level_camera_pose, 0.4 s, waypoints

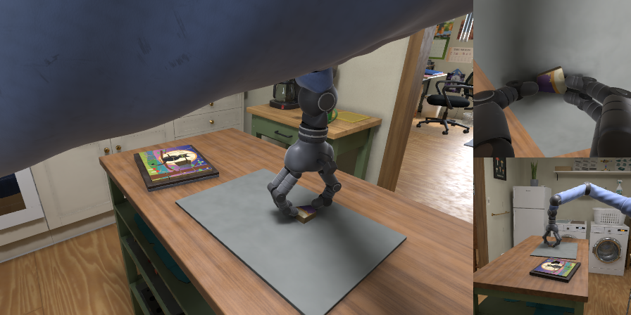R 158 379 579, -2 100 0, -97 -2 -26, 43, tips 0 -35 159, 15 30 161, -15 31 162. Base. Camera 403, 0 39 92, 100 0 0
R540595395498600500403498474043t500500500i500500500m500500500 B500500500

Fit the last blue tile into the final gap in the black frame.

R540595395498600500403498474040t500504498i500500498m500499497
